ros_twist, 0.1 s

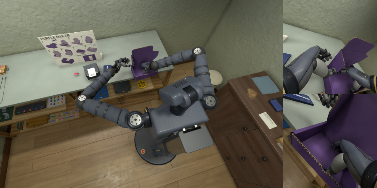R 569 8 816, 2 0 -100, 94 34 2, 92, tips 15 -5 124, 21 101 125, 5 101 125, -13 102 121, -28 101 104. L 611 143 936, 7 -88 -47, -100 -7 0, 37, tips 15 -21 124, 21 -73 125, 4 -74 125, -12 -73 121, -28 -75 109. Base. Camera -113 254 1810, 42 -14 -90, -27 -96 2

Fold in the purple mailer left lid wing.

right_twist: {linear: {x: 0.000, y: 0.000, z: 0.000}, angular: {x: 0.00, y: 0.00, z: 0.00}}
right_gripper: {position: 0.088}
right_thumb: {thumb_x: 0.000, thumb_y: 0.000, thumb_z: 0.000}
right_index: {index_x: 0.000, index_y: 0.000, index_z: 0.000}
right_middle: {middle_x: 0.000, middle_y: 0.000, middle_z: 0.000}
right_ring: {ring_x: 0.000, ring_y: 0.000, ring_z: 0.000}
right_little: {little_x: 0.000, little_y: 0.000, little_z: 0.000}
left_twist: {linear: {x: 0.000, y: 0.000, z: 0.000}, angular: {x: 0.00, y: 0.00, z: 0.00}}
left_gripper: {position: 0.036}
left_thumb: {thumb_x: 0.000, thumb_y: 0.000, thumb_z: 0.000}
left_index: {index_x: 0.000, index_y: 0.000, index_z: 0.000}
left_middle: {middle_x: 0.000, middle_y: 0.000, middle_z: 0.000}
left_ring: {ring_x: 0.000, ring_y: 0.000, ring_z: 0.000}
left_little: {little_x: 0.000, little_y: 0.000, little_z: 0.000}
cmd_vel: {linear: {x: 0.000, y: 0.000}, angular: {z: 0.00}}
